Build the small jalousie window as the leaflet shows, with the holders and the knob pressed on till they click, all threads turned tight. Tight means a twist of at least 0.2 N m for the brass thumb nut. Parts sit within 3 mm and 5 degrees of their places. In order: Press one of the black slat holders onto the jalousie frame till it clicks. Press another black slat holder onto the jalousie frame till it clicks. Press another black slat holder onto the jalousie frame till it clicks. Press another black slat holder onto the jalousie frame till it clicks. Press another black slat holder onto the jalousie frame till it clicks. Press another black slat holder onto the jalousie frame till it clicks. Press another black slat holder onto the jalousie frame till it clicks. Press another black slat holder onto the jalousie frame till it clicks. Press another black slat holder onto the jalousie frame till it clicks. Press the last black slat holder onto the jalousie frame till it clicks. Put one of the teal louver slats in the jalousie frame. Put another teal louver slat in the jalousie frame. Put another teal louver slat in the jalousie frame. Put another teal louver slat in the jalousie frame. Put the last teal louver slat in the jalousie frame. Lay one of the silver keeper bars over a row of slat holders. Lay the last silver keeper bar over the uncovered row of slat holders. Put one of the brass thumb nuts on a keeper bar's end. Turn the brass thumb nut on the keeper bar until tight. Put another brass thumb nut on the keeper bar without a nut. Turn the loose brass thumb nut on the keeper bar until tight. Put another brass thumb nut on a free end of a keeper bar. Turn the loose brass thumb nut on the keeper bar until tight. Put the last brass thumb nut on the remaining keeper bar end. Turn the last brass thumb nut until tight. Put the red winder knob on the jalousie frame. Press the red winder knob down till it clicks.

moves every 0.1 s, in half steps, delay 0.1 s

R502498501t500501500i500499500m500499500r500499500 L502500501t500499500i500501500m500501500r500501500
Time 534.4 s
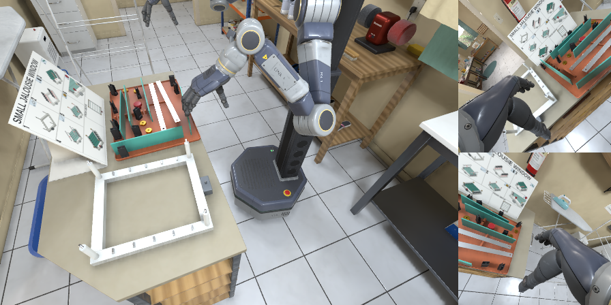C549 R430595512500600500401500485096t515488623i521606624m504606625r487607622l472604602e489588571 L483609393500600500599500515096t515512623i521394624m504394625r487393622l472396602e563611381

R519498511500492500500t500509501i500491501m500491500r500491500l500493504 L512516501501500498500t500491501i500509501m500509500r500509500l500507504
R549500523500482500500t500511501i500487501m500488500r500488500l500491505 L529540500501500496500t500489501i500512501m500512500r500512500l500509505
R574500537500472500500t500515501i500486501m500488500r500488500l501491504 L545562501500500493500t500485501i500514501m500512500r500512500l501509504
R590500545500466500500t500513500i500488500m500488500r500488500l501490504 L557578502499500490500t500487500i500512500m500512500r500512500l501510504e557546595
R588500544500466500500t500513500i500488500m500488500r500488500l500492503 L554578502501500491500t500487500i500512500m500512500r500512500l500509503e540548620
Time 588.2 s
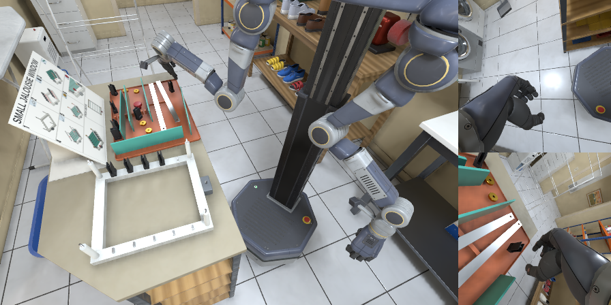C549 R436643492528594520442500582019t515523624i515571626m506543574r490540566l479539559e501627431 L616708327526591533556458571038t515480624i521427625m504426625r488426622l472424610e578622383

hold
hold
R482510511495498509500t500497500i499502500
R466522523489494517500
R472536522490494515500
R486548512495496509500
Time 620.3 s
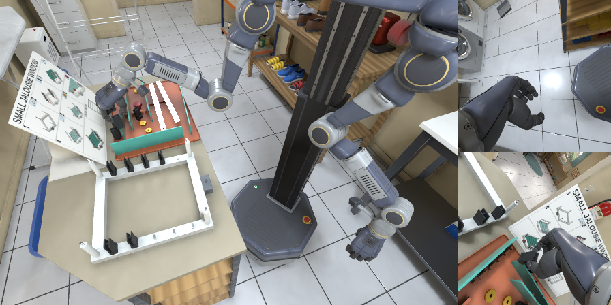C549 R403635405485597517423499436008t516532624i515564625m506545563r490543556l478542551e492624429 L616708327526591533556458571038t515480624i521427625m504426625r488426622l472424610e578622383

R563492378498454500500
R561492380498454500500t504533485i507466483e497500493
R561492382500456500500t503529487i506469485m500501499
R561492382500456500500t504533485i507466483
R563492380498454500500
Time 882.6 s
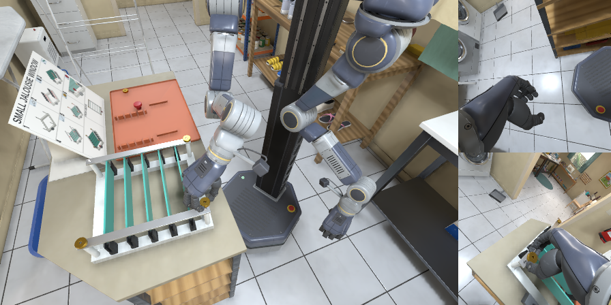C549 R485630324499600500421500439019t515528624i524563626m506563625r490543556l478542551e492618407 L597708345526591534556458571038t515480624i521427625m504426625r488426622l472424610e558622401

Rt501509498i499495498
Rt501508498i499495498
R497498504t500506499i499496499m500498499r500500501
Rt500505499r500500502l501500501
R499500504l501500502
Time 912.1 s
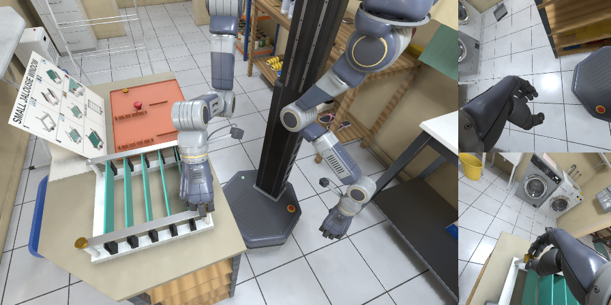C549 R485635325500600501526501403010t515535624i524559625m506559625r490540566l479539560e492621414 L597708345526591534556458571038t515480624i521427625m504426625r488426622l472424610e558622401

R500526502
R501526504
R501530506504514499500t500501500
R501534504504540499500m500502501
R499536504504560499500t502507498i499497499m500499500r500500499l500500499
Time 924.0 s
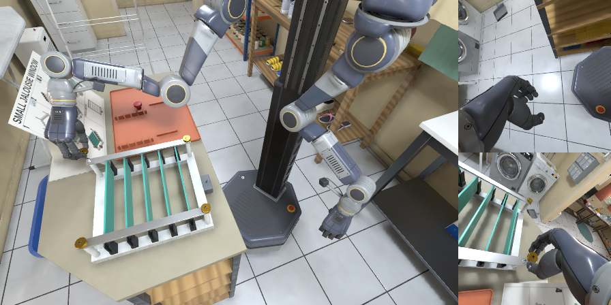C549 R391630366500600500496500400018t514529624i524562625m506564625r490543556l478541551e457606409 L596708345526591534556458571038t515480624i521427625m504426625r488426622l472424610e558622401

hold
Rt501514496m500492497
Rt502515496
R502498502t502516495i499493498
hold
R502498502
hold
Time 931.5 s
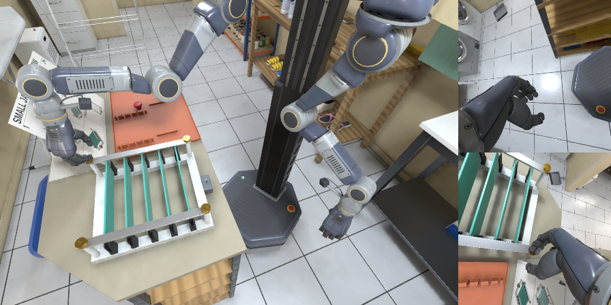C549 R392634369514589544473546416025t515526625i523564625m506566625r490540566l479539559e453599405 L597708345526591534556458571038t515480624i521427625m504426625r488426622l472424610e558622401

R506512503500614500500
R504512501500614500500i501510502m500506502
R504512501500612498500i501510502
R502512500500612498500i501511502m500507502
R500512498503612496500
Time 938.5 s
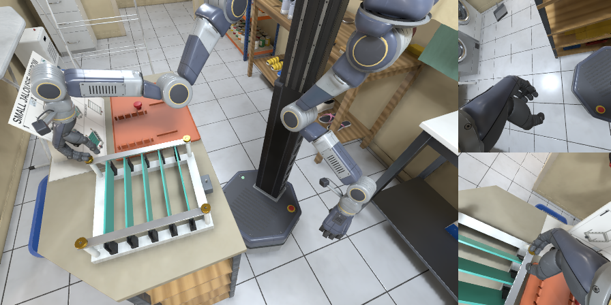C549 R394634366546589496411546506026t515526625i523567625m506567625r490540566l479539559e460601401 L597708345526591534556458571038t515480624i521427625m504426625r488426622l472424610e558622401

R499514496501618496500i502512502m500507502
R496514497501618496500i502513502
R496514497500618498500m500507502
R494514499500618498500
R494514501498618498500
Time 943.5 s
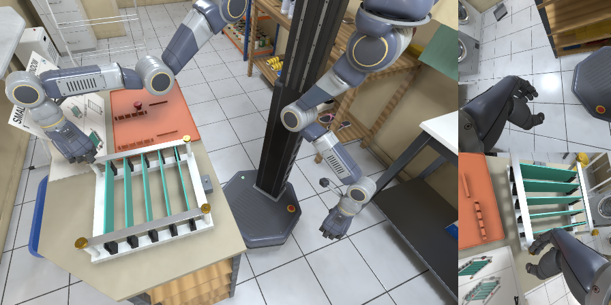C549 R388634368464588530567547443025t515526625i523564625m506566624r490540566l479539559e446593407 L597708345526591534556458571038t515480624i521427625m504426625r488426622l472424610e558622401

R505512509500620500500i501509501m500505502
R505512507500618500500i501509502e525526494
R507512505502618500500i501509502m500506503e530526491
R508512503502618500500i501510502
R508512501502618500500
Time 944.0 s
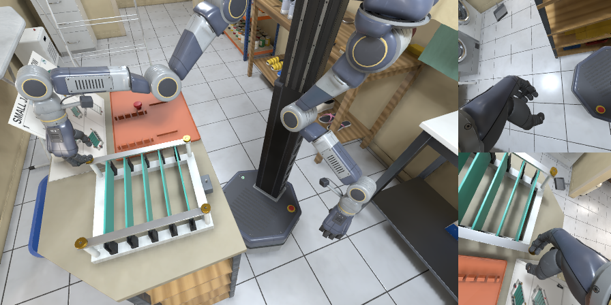C549 R392634369510589545480546414026t515526625i523566625m506567625r490540566l479539559e452599405 L597708345526591534556458571038t515480624i521427625m504426625r488426622l472424610e558622401

R506514501502618500500i501511502m500506503
R506514499500618498500m500507502
R504512499500620498500i502512502
R505514497502620498500
R503514496502618498500i502512502m500507502
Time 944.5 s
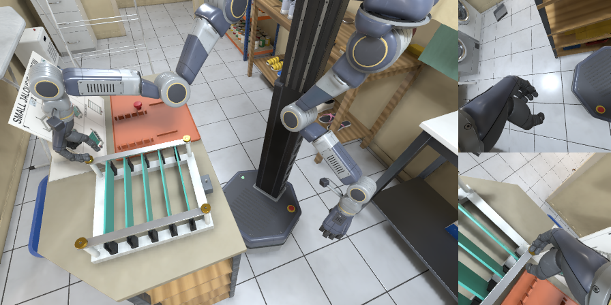C549 R394634367545589511414546477026t515526625i523566625m506567625r490540566l479539559e458602402 L597708345526591534556458571038t515480624i521427625m504426625r488426622l472424610e558622401

R501514496500618498500i502513502
R498514498500618498500m500508503
R496514497500618498500i502514502
R496514497501618496500
R494514499501618496500m500508502
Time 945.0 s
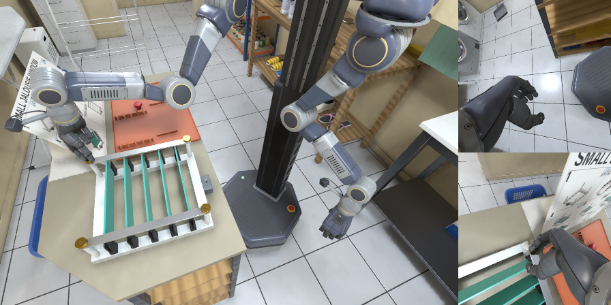C549 R393634363530589465440546565026t515526625i523567625m506568625r490540566l479539559e461598396 L597708345526591534556458571038t515480624i521427625m504426625r488426622l472424610e558622401

R494516501498618498500i502514502
R493516503498618498500i502514501
R493516505500618498500i503514501
R495516505500610498500
R497514506498570498500
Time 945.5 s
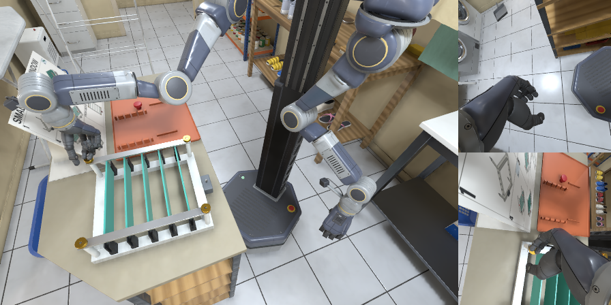C549 R389634362483588456530547583027t515526625i523568625m506569625r490540566l479539559e459590391 L597708345526591534556458571038t515480624i521427625m504426625r488426622l472424610e558622401

R501514504498526498500i503514502
hold
hold
R501502504
R503492505500494500500
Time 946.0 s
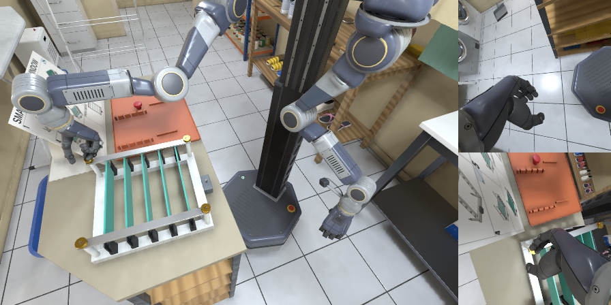C549 R389633362475588460546547575030t515526625i524570626m506571626r490540566l479539559e459589391 L597708345526591534556458571038t515480624i521427625m504426625r488426622l472424610e558622401

R505492505500452500500m500504501
R508494503500408500500i501507500m500497499
R510498504500388500500i500503500m500494498e510526512
R510500504500384500500i499499500
R510500502500382500500i499496500
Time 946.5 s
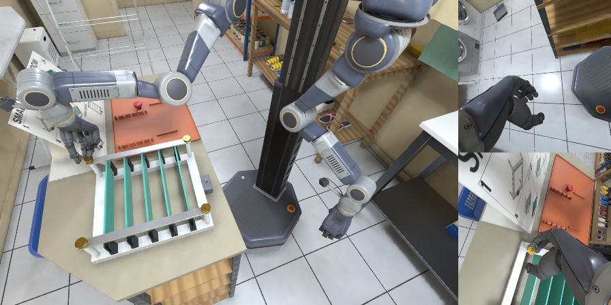C549 R391632363511588454479547586034t515526625i525579627m506570626r490540566l479539559e461595394 L597708345526591534556458571038t515480624i521427625m504426625r488426622l472424610e558622401

R510500504500382500500i499494500
R507500507500382500500i499492499m500499500
R507500509500382500500i499493499
R505500509500384502500i499495499
R505500509500384500500
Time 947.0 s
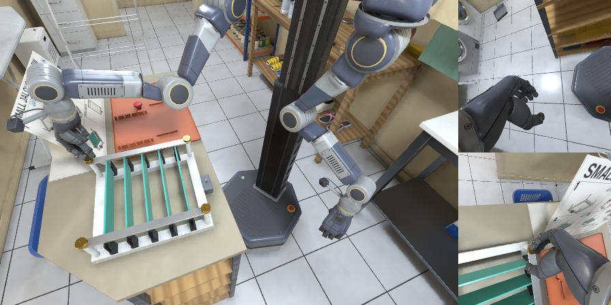C549 R394633365546588490414547519028t515526625i524570626m506568625r490540566l479539559e459600400 L596708345526591534556458571038t515480624i521427625m504426625r488426622l472424610e558622401

R503498509500382500500
R500498510500382500500
R498500510500384500500
R497500508500384500500
R495498507500382500500
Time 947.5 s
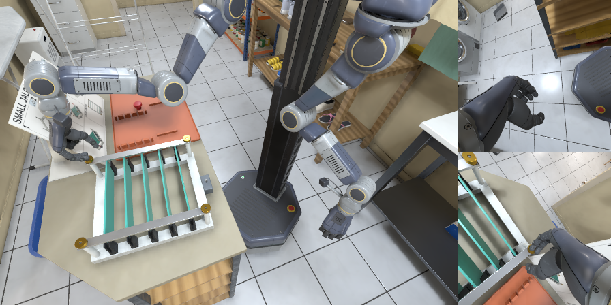C549 R393633369533588533437547438028t515526625i523569626m506568625r490540566l479539559e455600404 L596708345526591534556458571038t515480624i521427625m504426625r488426622l472424610e558622401

R495498507500382500500
R495498503500384500500
R494500501500384500500
R494500501500382500500
R494498499500382500500
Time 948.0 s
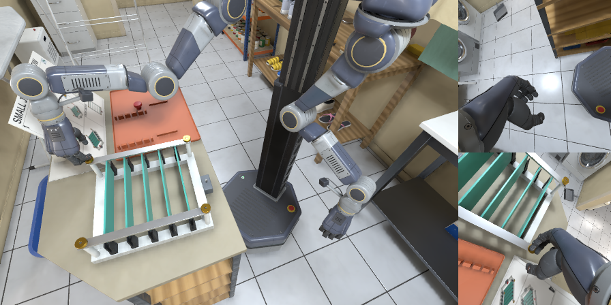C549 R389633370480588543536548420028t515526625i523569626m506568625r490540566l479539559e447595407 L596708345526591534556458571038t515480624i521427625m504426625r488426622l472424610e558622401

R494498497500384500500
R497500495500384498500
R499498494500384498500
R501498494500382500500
R503500494500382500500
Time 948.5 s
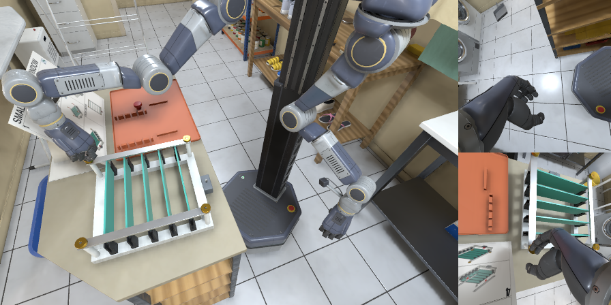C549 R387633366452588502588548497028t515526625i523569626m506568625r490540566l479539559e444592408 L596708345526591534556458571038t515480624i521427625m504426625r488426622l472424610e558622401

R503500494500392500500e500502502
R503504496500432498500
R502510498
R502514500500506500500
R502514502500526502500
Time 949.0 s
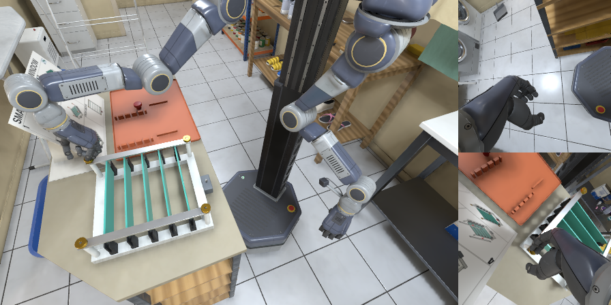C549 R387634365458588479579547540027t515526625i523567625m506568625r490540566l479539559e444592409 L597708345526591534556458571038t515480624i521427625m504426625r488426622l472424610e558622401

R499514504500560502500
R497512506498592500500i501503501
R497512506498606500500i501504501m500503501
R499512508500610500500i501505502m500503502
R501510508500610502500i501506502m500504502
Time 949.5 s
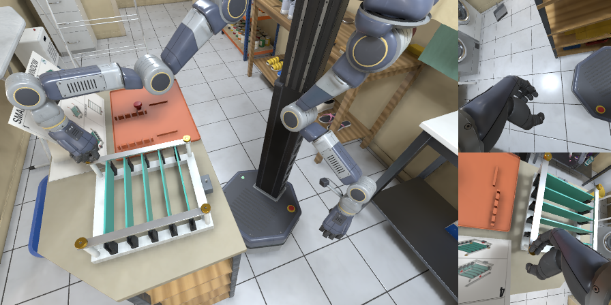C549 R388635367456588515584547472025t515526625i523564624m506566624r490540566l479539559e445592407 L597708345526591534556458571038t515480624i521427625m504426625r488426622l472424610e558622401

R501510508500610502500i501507502
R503512509500612500500i501508501m500504502
R505512509500612500500i501509501m500505502
R505512507502610502500i501509501
R505512505502610500500i501510502
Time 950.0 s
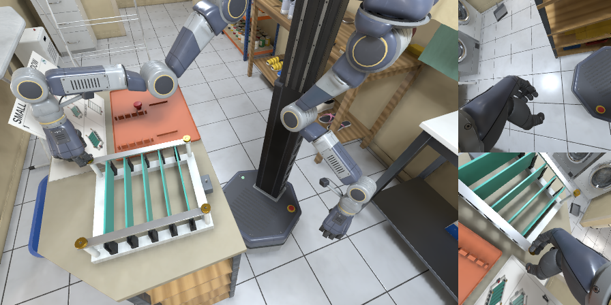C549 R390634369485589544529546416025t515526625i524565625m506567624r490540566l479539559e447595407 L597708345526591534556458571038t515480624i521427625m504426625r488426622l472424610e558622401

R507512505500612500500
R508512503500612500500i501510502m500506503
R506512501502610500500i501511502
R506512501502610498500
R506512499502610498500i501512502
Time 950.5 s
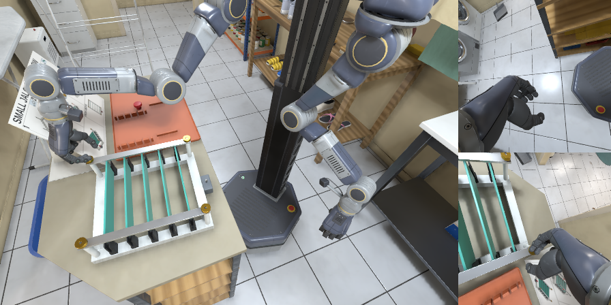C549 R393634368533589532437546437026t515526625i523566625m506567625r490540566l479539559e454601406 L597708345526591534556458571038t515480624i521427625m504426625r488426622l472424610e558622401

R504514499502612498500m500506502e527508482
R502514498500612498500m500507502
R502514498500610498500i502513502
R500514498502610498500
R500514498502610498500
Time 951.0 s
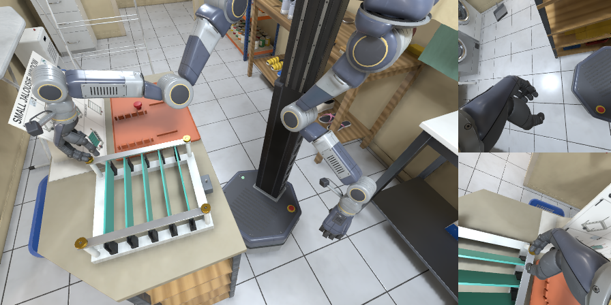C549 R394634365545589493412546511026t515526625i523566625m506567625r490540566l479539559e459601402 L597708345526591534556458571038t515480624i521427625m504426625r488426622l472424610e558622401

R498514498500610498500i502513501
R496514497498612498500i502514501m500507502
R496514499498612498500
R496516499501610496500i502513502
R496522501501608496500
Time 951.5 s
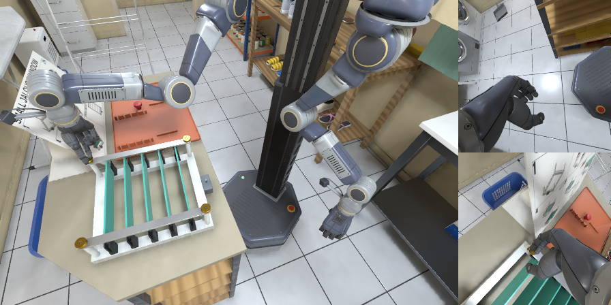C549 R391634362513589455472546584028t515526625i524569625m506569625r490540566l479539559e461596395 L597708345526591534556458571038t515480624i521427625m504426625r488426622l472424610e558622401

R496528501498606498500
R498530502498606498500
R498528500498600498500i503514502
R499528496498564498500i503515502
Rm499507504
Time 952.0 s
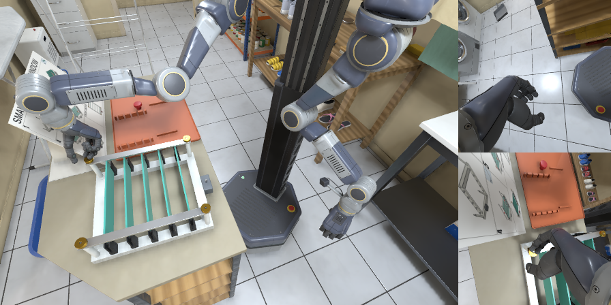C549 R389634364475589461545546576026t515526625i523566625m507568624r490540566l479539559e459589392 L597708346526591533556458571038t515480624i521427625m504426625r488426622l472424610e558622401

Ri503516502
hold
R501526496t500506500i502505502m499501503
R501516494i501499501m500492501
R501504494t500506500i500498501m500494501
R499492494t500505500i500496501m500495500
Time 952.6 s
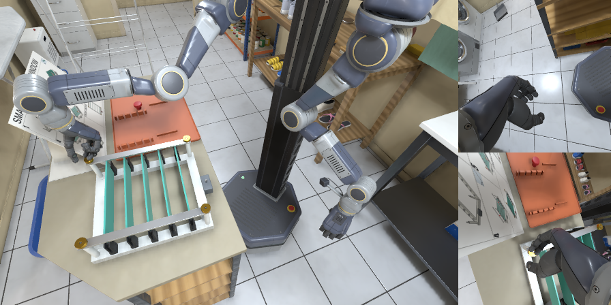C549 R389635363475589461546546576017t515531625i524564625m506562626r490540566l479539559e459589391 L597708345526591534556458571038t515480624i521427625m504426625r488426622l472424610e558622401

R500482498498496500500i500495500m500497499
R506484501504460499500t500506498i499496499m500497499
R510492504511422498500t501510497i499495498m500494498r500501498l500501499
R510500504515406496500t499500500i500499500m500499500r499500500l500500501
R508504503516404499500t500497501l500500501
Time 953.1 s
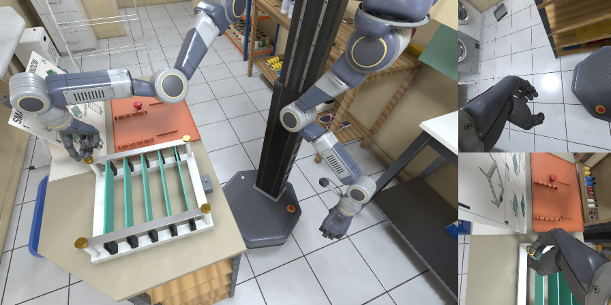C549 R390632363493591460514541590003t516540623i523559625m506557624r490540565l479539559e459590392 L597708345526591534556458571038t515480624i521427625m504426625r488426622l472424610e558622401

R506504503516404503500r500500501
R508504503515402505500
R507502505515402509500t500499500
R505502507513402510500e530550527
R503502507510402512500
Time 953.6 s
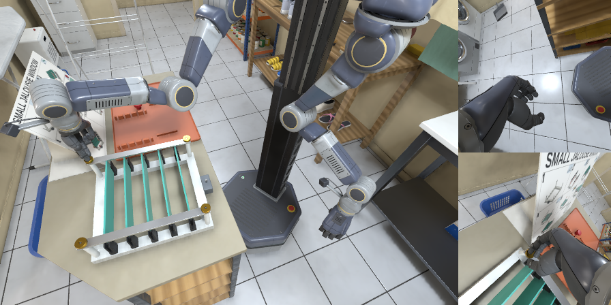C549 R392634365519597483427525563009t515535624i524559625m506558625r490540566l479539560e464602398 L597708345526591534556458571038t515480624i521427625m504426625r488426622l472424610e558622401

R501502506508402513500
R501502504506402515500
R499502504501402516500
R499502506497402516500
R499502504495402515500
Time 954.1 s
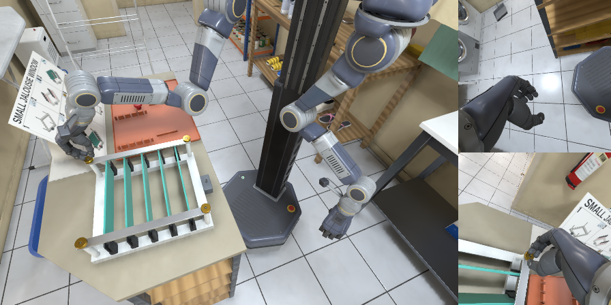C549 R392634366510599502403510479009t515535624i524559625m506559625r490540566l479539560e470615411 L597708345526591534556458571038t515480624i521427625m504426625r488426622l472424610e558622401

R500502502493402515500
R498502502492410513500
R498512502495444507500
R500524502497480504500
R502528502
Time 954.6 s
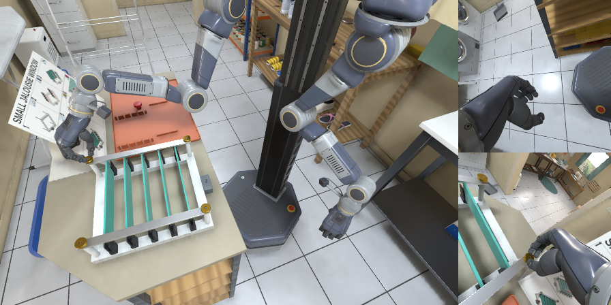C549 R390637366499600500433499425009t515534624i524558625m506557624r490540566l479539560e469618418 L596708345526591534556458571038t515480624i521427625m504426625r488426622l472424610e558622401

R504528503500506498500
R504532503501530496500
R504536503503554496500m500502502
R503536505503566494500m500502502
R501536504503568494500t503504500i500499500m500500501l500500499
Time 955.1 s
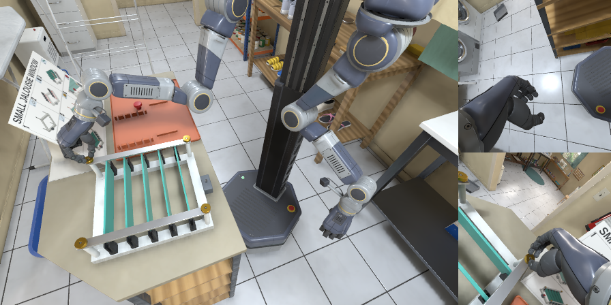C549 R391637366497600499416497446009t511535624i524558625m506558624r490540566l479539560e472619418 L597708346526591533556458571038t515480624i521427625m504426625r488426622l472424610e558622401

R503536507503568494500t505509498i499496499m500497500r500500497l500500498
R503536507501570494500t507515496i498493498m499495499l501500497
R503534507501570494500t508513496i499495498r500500497
R503534507501566494500t508510498i499497499m499497500r500500497l501501497
R503532507503544494500t509507499i500498499m500499501r500500497
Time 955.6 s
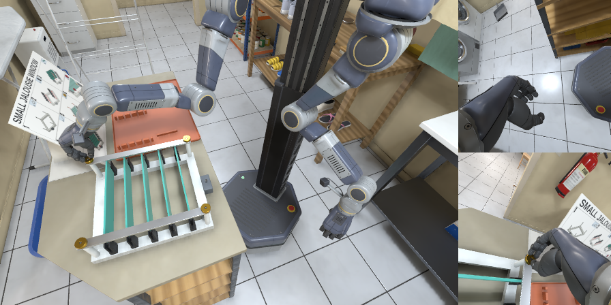C549 R390637366497600499400497504004t507537623i523556625m506557623r490540563l479539557e474617412 L597708345526591534556458571038t515480624i521427625m504426625r488426622l472424610e558622401

Rt509505499i500499500m500500501l500500498
R505532507t510504500r500500497l500500498
Rt509503500i500501500m500501502l500500498
R505530507t509502500
R505518507t509497501i500506501m500506502r500500501l500500501
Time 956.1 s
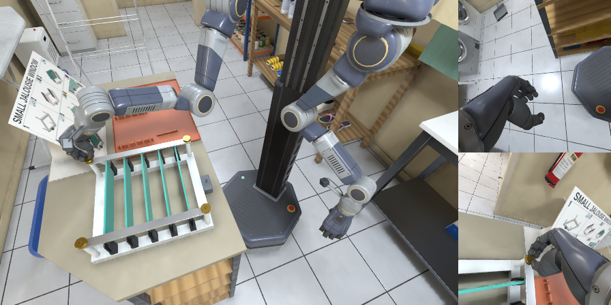C549 R390637366498600500401498516004t506537623i524556624m506557623r491540559l479540553e474615409 L597708345526591534556458571038t515480624i521427625m504426625r488426622l472424610e558622401

R505502507t509486502i501515502m500515503r499500503l500500503
R503484507t506479502i502520501m500520503r500499504l500499503
R502470511498500500500t503479501i501520501m500519502r500499503
R505468531498492502500t501488500i499510499r500500502l500500502
R508484560500482500500m500503500r500500502l500500502
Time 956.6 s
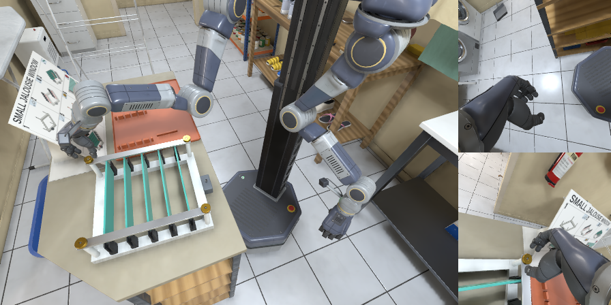C549 R391633368499600500401499514047t515516624i525578626m506579626r490539563l479539557e474615409 L596708345526591534556457571038t515480624i521427625m504426625r488426622l472424610e558622401

R507504592500468498500t500499500i499500500
R507516619500458500500r500500502l500500502
R509522631500454500500
R509522631500454500500r500501501
R509522629500454500500r500501501l501500501
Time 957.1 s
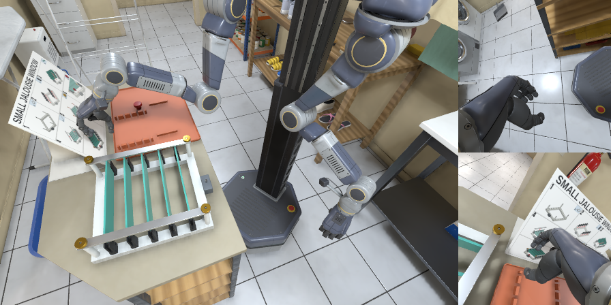C549 R393636399500600500403500477048t515515624i524578626m506579626r490540565l478539559e481625428 L596708345526591534556458571038t515480624i521427625m504426625r488426622l472424610e558622401

R512522628500454500500
R512522628500452500500
R509522629502452500500
R509522629502452500500
R510522627500452500500
